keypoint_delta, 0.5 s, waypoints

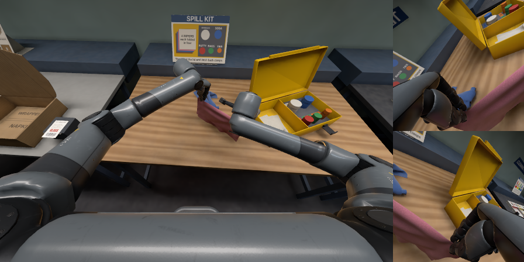R 218 483 388, 0 100 0, 69 0 72, 0, tips 17 34 125, 24 49 125, 6 48 125, -14 43 56. L 36 484 558, 0 100 0, -69 0 -72, 0, tips 16 -36 124, 24 -50 125, 6 -48 125, -14 -43 56. Base. Head 0 55. Camera 660, 0 82 57, 100 0 0

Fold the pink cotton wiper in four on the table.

R470540467510501509510499509t502522493i499490496m500492495r500500500 L468540469509501511509499511t503478492i499511496m500509495r500500500 B500500500
